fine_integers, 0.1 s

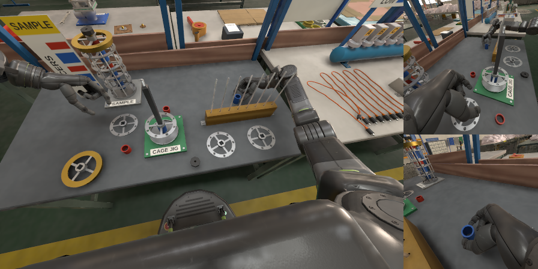R 592 -305 39, -26 66 -71, 93 37 0, 20, tips 15 22 125, 15 70 126, 6 44 74, -10 40 66, -22 39 59. L 493 261 180, -37 -34 -87, -65 76 -2, 29, tips 15 -16 124, 15 -77 126, 7 -44 74, -10 -40 66, -22 -39 60. Base. Head -11 53. Camera 126 -14 538, 48 -11 -87, -19 -98 2
59175,-30549,3858,-13659,-20141,-5678,2041,1512,2160,12455,1509,7049,12584,635,4353,7415,-993,3998,6615,-2150,3916,5940,49277,26125,18025,9099,-24823,2700,2900,1470,-1646,12438,1503,-7693,12565,662,-4399,7427,-1022,-3981,6597,-2173,-3909,5972,0,0,0,-1899,9302

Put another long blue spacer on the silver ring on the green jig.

59172,-30526,3637,-13665,-20151,-5674,1381,1512,2560,12455,1509,6349,12584,632,4355,7427,-999,3992,6563,-2086,3923,5898,49277,26133,18028,9103,-24824,2695,2864,1476,-1655,12440,1499,-7704,12564,663,-4379,7382,-1027,-3985,6583,-2102,-3912,5904,0,9,-1,-1898,9302
